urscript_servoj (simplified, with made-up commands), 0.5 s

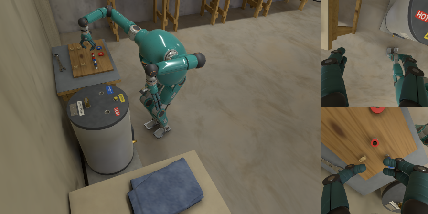R joints 128 111 -94 109 106 -91 -103, 425 -445 953, 1 0 -100, -60 80 -1, 35, tips 0 -27 129, 12 25 131, -12 25 131. L joints 28 126 6 99 -55 90 -71, 424 428 1029, 0 0 -100, 0 -100 0, 126, tips 0 75 145, 12 -74 147, -12 -74 147. Torso joints 379. Base. Camera 1014 1198 2001, -45 -52 -73, -78 63 3
right: servoj([2.2263, 1.9331, -1.6343, 1.8990, 1.8469, -1.5935, -1.7957])
right: rq_move(185)
right: set_thumb([0.000, -0.027, 0.129])
right: set_index([0.012, 0.025, 0.131])
right: set_middle([-0.012, 0.025, 0.131])
left: servoj([0.4951, 2.2061, 0.0966, 1.7267, -0.9613, 1.5685, -1.2471])
left: rq_move(0)
left: set_thumb([0.000, 0.075, 0.145])
left: set_index([0.012, -0.074, 0.147])
left: set_middle([-0.012, -0.074, 0.147])
set_torso([0.379])
set_base([0.000, 0.000, 0.0000])

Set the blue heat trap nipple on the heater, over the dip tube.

right: servoj([2.2267, 1.9327, -1.6340, 1.8996, 1.8466, -1.5944, -1.7945])
left: servoj([0.4972, 2.2047, 0.0954, 1.7267, -0.9620, 1.5691, -1.2473])
set_base([0.024, 0.080, -0.0668])
